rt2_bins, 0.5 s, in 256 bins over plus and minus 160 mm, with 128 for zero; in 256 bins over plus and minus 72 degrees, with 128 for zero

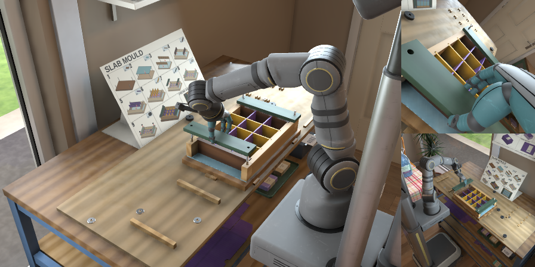R 407 -12 147, 0 -1 -100, 1 -100 1, 44, tips 13 10 104, 18 66 105, 3 66 105. Base. Camera -187 883 879, 49 -67 -56, -81 -59 -1

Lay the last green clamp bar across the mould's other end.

0 128 128 120 127 127 127 164 128 128 128 128 128 128 128 128 128 128 128 128
